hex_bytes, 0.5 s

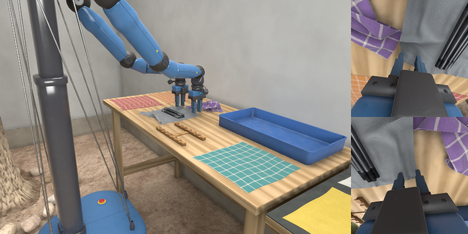R 130 449 1435, 1 100 0, 80 -1 60, 32. L 35 449 1556, 0 100 1, -80 1 -60, 31. Base. Camera 478, 0 32 95, 100 -1 0

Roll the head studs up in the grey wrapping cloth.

7FA7F98A2800800800A8D8047FB8A1800800800ABC800800800
